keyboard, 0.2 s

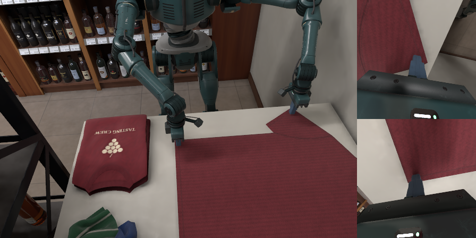R -52 857 661, 0 100 0, 6 0 -100, 0. L 447 858 811, 0 100 0, -5 0 100, 0. Base. Camera 1678, -4 73 68, 100 6 0

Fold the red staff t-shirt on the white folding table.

R> f3 L> f3
